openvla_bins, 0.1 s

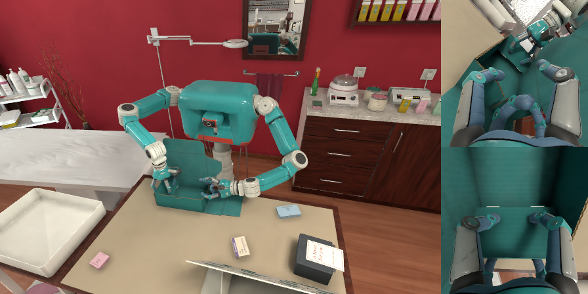R -261 191 1088, 7 82 56, -85 35 -40, 67, tips 0 -40 123, 40 0 123, 0 40 123, -41 0 123. L -69 190 1035, -95 9 31, -24 -83 -50, 24, tips 0 54 123, 30 0 121, 0 17 79, -36 0 123. Base. Camera 817, -4 -83 -56

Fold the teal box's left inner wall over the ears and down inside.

125 131 131 128 128 128 132 128 128 128 128 128 128 128 128 128 128 128 128 128 128 128 128 128 128 47 128 128 128 128 128 128 128 128 128 128 128 128 128 128 128
